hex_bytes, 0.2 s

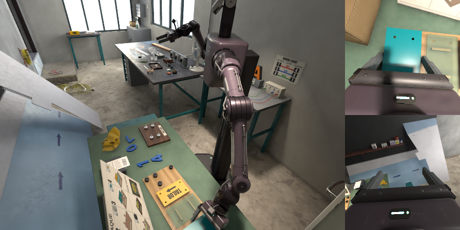R -95 289 1402, -93 29 -21, -22 2 98, 110. L 144 845 344, -47 82 -31, -56 0 83, 110. Base. Camera 878, 1 57 82, 100 -2 0

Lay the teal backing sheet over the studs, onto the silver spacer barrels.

8008008008008008000007ED801814800800800000800800800
